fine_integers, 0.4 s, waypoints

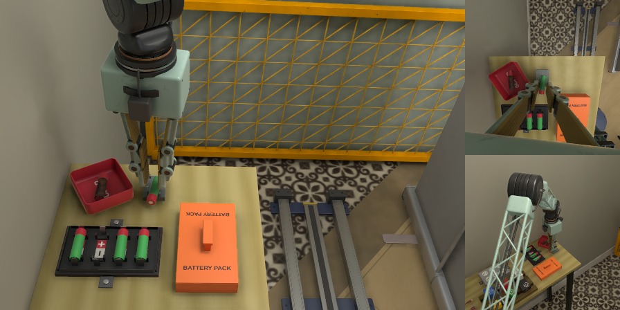R 553 -677 65, 0 0 -100, -99 13 0, 23. Camera 463 -42 711, -6 -73 -68, -100 2 6
55332,-67735,6524,-20756,23564,-51,2263

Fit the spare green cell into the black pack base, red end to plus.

55282,-67536,3827,-20763,23577,9,2262
